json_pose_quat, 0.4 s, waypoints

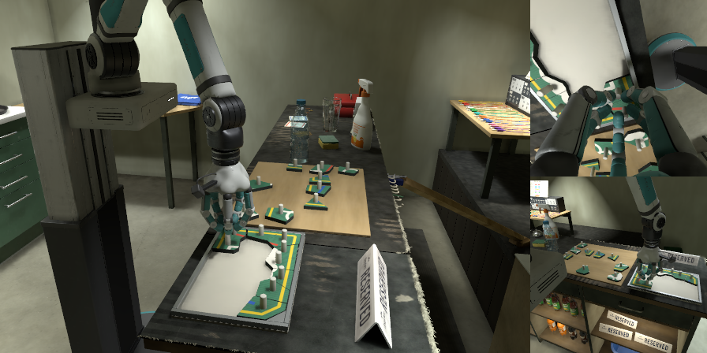R 440 -317 67, 0 0 -100, -22 98 0, 24, tips 0 -20 147, 19 -7 146, 12 16 146, -11 16 146, -19 -6 147. Base. Camera 614 -1094 505, -11 92 -38, 99 12 0
{"arm": {"position": [0.440, -0.317, 0.067], "rotation": [0.001, -0.112, 0.994, 0.000], "gripper": 0.024, "thumb": [0.000, -0.020, 0.147], "index": [0.019, -0.007, 0.146], "middle": [0.012, 0.016, 0.146], "ring": [-0.011, 0.016, 0.146], "little": [-0.019, -0.006, 0.147]}, "base": [0.000, 0.000, 0.000]}

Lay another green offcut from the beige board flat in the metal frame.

{"arm": {"position": [0.462, -0.244, 0.097], "rotation": [-0.002, -0.111, 0.994, 0.000], "gripper": 0.025, "thumb": [0.000, -0.020, 0.146], "middle": [0.012, 0.016, 0.147]}, "base": [-0.001, 0.000, 0.000]}
